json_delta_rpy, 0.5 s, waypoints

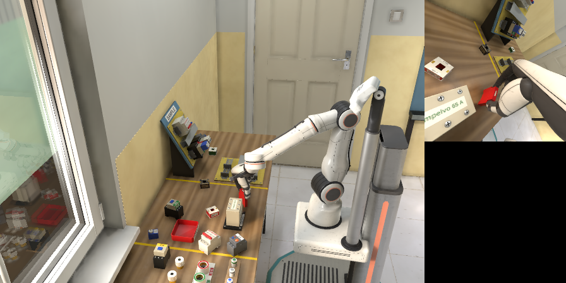R 440 26 70, -12 -10 -99, 62 -79 0, 24, tips 21 35 177, 21 99 178, 9 62 105, -14 57 94, -31 56 84. Camera 184 1550 1215, 22 -84 -49, -97 -24 -3

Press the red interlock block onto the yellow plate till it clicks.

{"arm": {"position": {"x": -0.7, "y": -4.3, "z": 35.6}, "rotation": {"roll": -3.3, "pitch": -3.1, "yaw": -5.4}, "grip": 0.05, "thumb": {"thumb_x": 2.3, "thumb_y": 25.6, "thumb_z": -6.4}, "index": {"index_x": 3.2, "index_y": -24.6, "index_z": -6.5}, "middle": {"middle_x": 0.1, "middle_y": 0.2, "middle_z": -8.1}, "ring": {"ring_x": 0.1, "ring_y": -0.1, "ring_z": -7.2}, "little": {"little_x": 1.5, "little_y": 1.3, "little_z": -6.6}}}
